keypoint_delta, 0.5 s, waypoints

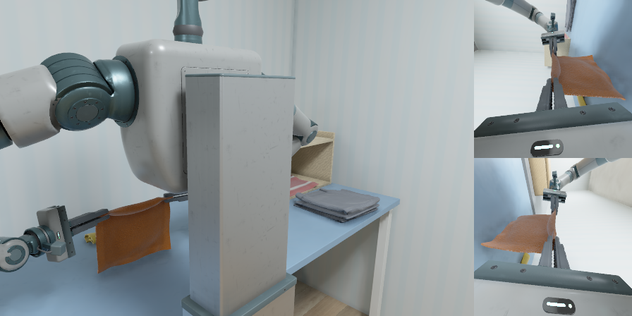R -222 364 1032, -89 4 -45, -12 -98 15, 5. L -375 363 880, 46 1 89, 17 98 -10, 5. Base. Camera 563, 0 22 98, 100 -1 0

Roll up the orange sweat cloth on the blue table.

R496497505495464504508473491 L493496506498466503511475490 B500500500
